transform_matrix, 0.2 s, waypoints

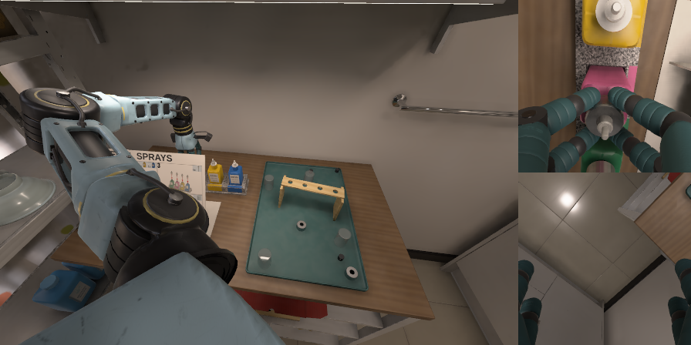R 536 -188 354, 0 0 -100, 0 100 0, 112, tips 19 -66 131, 19 66 131, -19 66 131, -19 -66 131. L 227 685 121, 0 0 -100, -60 -80 0, 5, tips 19 10 130, 19 -11 131, -19 -11 130, -19 11 131. Base. Head 55 43. Camera 100 70 606, 42 60 -68, 82 -58 0
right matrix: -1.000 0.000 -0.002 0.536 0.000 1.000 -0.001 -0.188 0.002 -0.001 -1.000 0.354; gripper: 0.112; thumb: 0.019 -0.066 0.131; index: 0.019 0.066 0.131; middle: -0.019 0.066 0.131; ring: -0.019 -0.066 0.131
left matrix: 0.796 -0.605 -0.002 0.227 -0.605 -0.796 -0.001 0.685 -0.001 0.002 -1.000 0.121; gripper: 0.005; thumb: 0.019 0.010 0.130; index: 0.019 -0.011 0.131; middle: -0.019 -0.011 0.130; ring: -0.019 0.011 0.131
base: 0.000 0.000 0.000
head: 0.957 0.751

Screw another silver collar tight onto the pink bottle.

right matrix: -1.000 0.000 -0.002 0.536 0.000 1.000 -0.002 -0.188 0.002 -0.002 -1.000 0.354
left matrix: 0.797 -0.604 -0.002 0.227 -0.604 -0.797 -0.002 0.685 0.000 0.003 -1.000 0.121; gripper: 0.011; thumb: 0.019 0.014 0.130; index: 0.019 -0.015 0.131; middle: -0.019 -0.015 0.130; ring: -0.019 0.015 0.131
